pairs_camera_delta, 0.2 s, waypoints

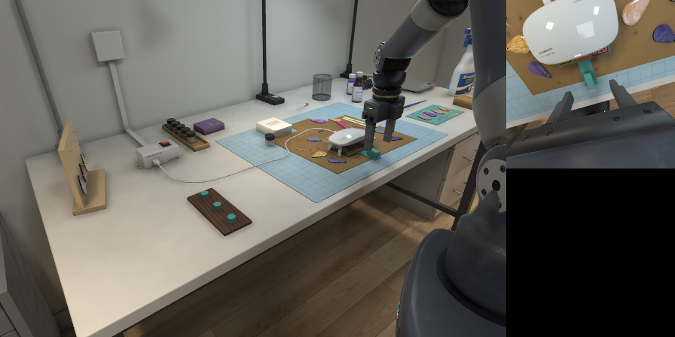R 344 -75 905, 3 87 49, 82 -30 48, 70. Base. Camera 1193, -3 -87 -49

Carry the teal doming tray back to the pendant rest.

position x=+0 y=+0 z=+0 | base forward=+0 left=+0 turn_left=+0.0
